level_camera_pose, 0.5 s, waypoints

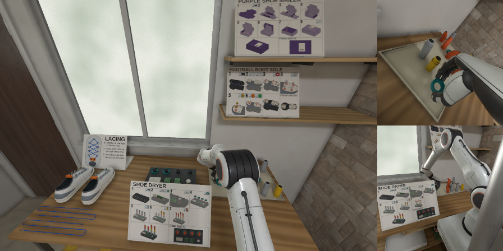R 221 787 682, 0 100 1, 96 0 27, 48, tips 21 30 177, 34 97 178, 9 100 178, -14 58 85, -30 58 76. Base. Camera 853, 0 46 89, 100 0 0
R555697421500600501596500527048t500500500i500500500m500500500r500500500l500500500 B500500500

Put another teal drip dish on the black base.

R524682420499600500587501550033t501515497i499493499m500492498r500503495l500501496
